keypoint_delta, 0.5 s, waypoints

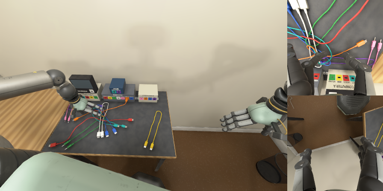R 414 421 196, 0 100 0, -97 0 26, 126, tips 0 -75 145, 23 74 147, 0 74 147, -23 74 147. L -384 617 397, 0 100 7, -100 0 2, 36, tips 0 28 145, 23 -103 129, 0 -26 147, -23 -102 129. Base. Camera 697, 0 75 67, 100 0 0

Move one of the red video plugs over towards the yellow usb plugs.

R500499498i500500500m500500500r500500500 L500499498495500500504500500t500501500i500500500m500501500r500500501 B500500500
